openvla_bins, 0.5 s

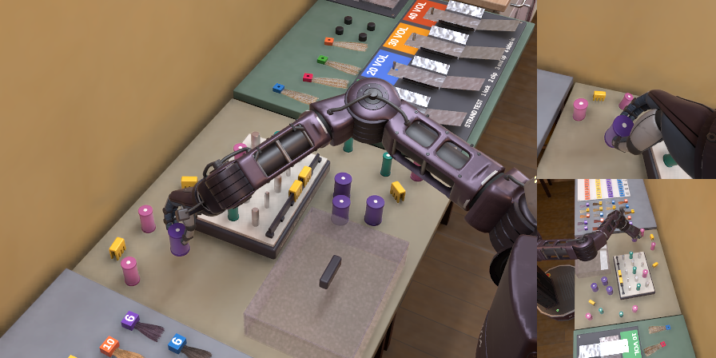R -161 94 1261, -21 79 58, -56 -58 59, 29, tips 13 18 104, 20 60 105, 5 59 105, -8 34 51, -18 33 45. Base. Camera 1049, -1 -71 -70

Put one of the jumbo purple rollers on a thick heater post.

161 54 156 128 148 146 45 127 128 128 128 128 128 128 128 128 128 129 127 128 129 127 128 128 128
